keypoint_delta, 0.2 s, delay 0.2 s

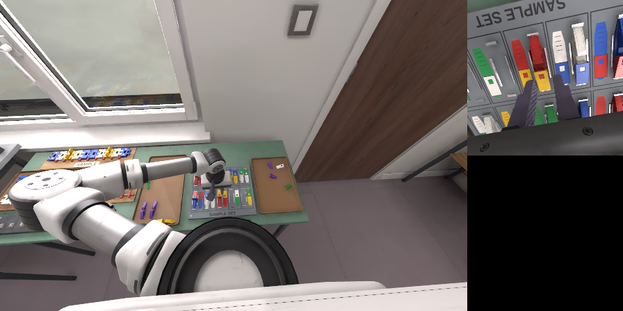R -67 668 316, 0 100 -1, -99 0 -10, 23. Base. Camera 720, 0 79 61, 100 0 0

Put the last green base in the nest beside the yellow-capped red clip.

R432483513490499528512500478 B500500500
